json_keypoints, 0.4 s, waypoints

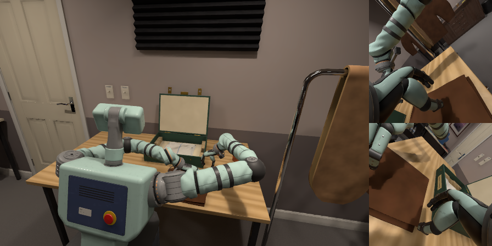R 515 -322 86, 0 -1 -100, 27 96 -1, 40, tips 12 13 104, 18 65 105, 3 65 106. L 355 -273 86, 4 -23 -97, -37 90 -23, 40, tips 13 -13 105, 18 -66 106, 4 -66 105. Base. Camera -382 -394 703, 90 22 -37, 24 -97 1
{"right": {"points": [515.2, -321.2, 206.2, 506.6, -350.7, 86.5, 522.8, -293.2, 86.0], "thumb": [12.4, 13.0, 104.5], "index": [17.8, 65.4, 105.1], "middle": [3.4, 65.4, 105.6]}, "left": {"points": [351.0, -245.5, 202.4, 344.3, -245.7, 78.9, 366.6, -300.0, 92.5], "thumb": [12.5, -12.8, 104.8], "index": [17.6, -65.7, 105.5], "middle": [3.7, -65.6, 105.3]}, "base": [0.0, 0.0, 0.000]}

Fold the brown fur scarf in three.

{"right": {"points": [515.6, -323.0, 220.7, 490.6, -353.9, 103.4, 528.9, -305.8, 98.7], "thumb": [12.5, 12.6, 104.5], "index": [17.8, 66.2, 105.1], "middle": [3.4, 66.2, 105.6]}, "left": {"points": [399.6, -191.5, 220.8, 382.0, -178.0, 99.0, 425.4, -221.2, 103.4], "thumb": [12.6, -13.0, 104.8], "index": [17.5, -66.0, 105.6]}, "base": [0.0, -0.1, 0.000]}
